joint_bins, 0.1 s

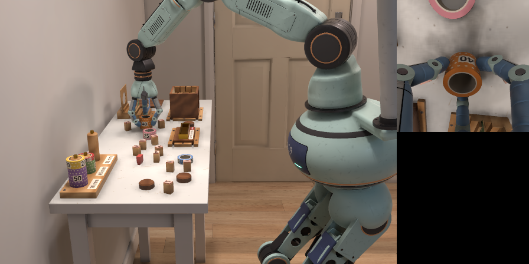R joints 36 52 74 6 47 -10, 471 -368 31, 0 -1 -100, 86 -51 0, 39, tips 0 -28 146, 24 14 146, -24 13 146. Torso joints 265. Camera 489 1165 501, -12 -94 -32, -99 14 -2

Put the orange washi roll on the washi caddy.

128 123 129 128 132 129 41 128 130 127 126 127 126 131 127 126 128
